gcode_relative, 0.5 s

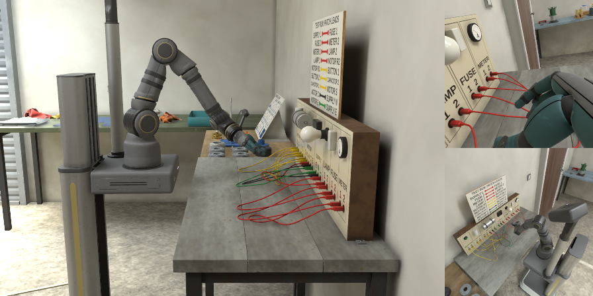R 484 -97 171, 83 -15 -54, -18 -98 0, 28, tips 12 11 104, 13 67 106, 5 36 62. Base. Camera 318 -1593 499, 2 98 -21, 100 -2 0

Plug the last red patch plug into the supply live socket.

G91 G1 X0.0 Y0.0 Z0.0 A0.0 B0.0 C0.0 S28.3
